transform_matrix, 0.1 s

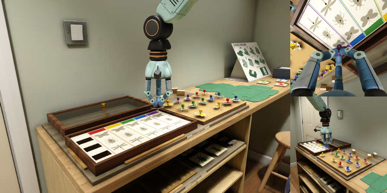R 453 87 83, 2 -1 -100, 97 25 2, 5, tips 0 -9 146, 10 5 146, -10 5 146. Base. Camera -35 561 291, 74 -62 -27, -65 -76 -3
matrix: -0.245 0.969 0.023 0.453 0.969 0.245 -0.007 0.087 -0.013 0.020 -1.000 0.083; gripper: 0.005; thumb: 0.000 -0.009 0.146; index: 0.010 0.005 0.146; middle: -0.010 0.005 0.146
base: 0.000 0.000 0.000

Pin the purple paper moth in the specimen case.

matrix: -0.235 0.971 0.041 0.451 0.972 0.236 -0.016 0.087 -0.025 0.036 -0.999 0.077; gripper: 0.000; thumb: 0.000 0.003 0.138; index: -0.007 -0.004 0.135; middle: 0.007 -0.004 0.135
